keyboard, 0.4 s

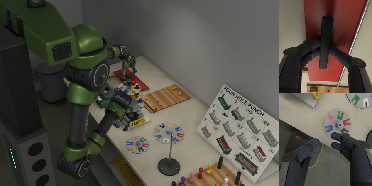R -64 1106 1248, 26 94 22, 92 -17 -36, 24, tips 0 -21 145, 12 20 146, -12 19 146. L -41 1205 1842, 0 100 0, 85 0 53, 14, tips 0 14 144, 12 -17 146, -12 -17 146. Base. Camera 2038, 1 58 81, 100 -2 0

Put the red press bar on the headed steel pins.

R> x1 L> r21 x13
